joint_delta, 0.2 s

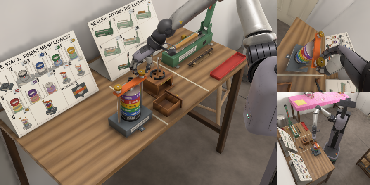R joints 163 49 -7 114 128 16 171, 477 -281 232, 1 0 -100, 94 35 1, 28, tips 8 17 104, 21 57 105, 6 59 106, -8 36 47. Torso joints 818. Base. Camera 396 790 1054, 6 -75 -65, -100 -9 1

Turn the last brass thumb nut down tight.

R500499499500500499501510t503496500i500505500m500506500r500499504 B500500500
